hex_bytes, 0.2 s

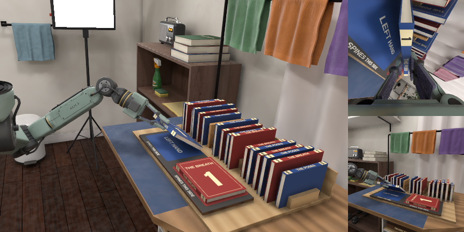R -18 412 972, 87 45 -22, 50 -84 24, 15. Base. Camera 526, 2 36 93, 100 -5 0

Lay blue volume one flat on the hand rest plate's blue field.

82979983C8128037FAB9E800800800
